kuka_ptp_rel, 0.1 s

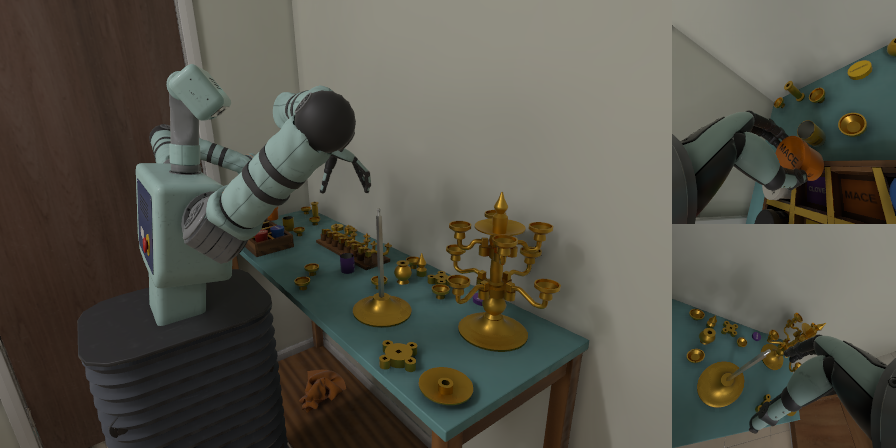R joints -35 139 87 129 145 -125 155, 360 -195 335, 0 -1 -100, 82 -57 1, 81, tips 13 -10 103, 18 89 104, 3 90 105. L joints 94 112 -102 126 71 -68 108, 430 467 125, 1 1 -100, -79 -61 -1, 42, tips 13 -12 104, 18 -67 105, 3 -66 105. Torso joints 206. Base. Camera -121 -992 580, 46 82 -33, 86 -51 -6

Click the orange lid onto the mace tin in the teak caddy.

L: PTP_REL {A1 -0.36, A2 -0.03, A3 0.37, A4 3.41, A5 -0.43, A6 -2.66, A7 3.91}
L: GRIP(26.7)
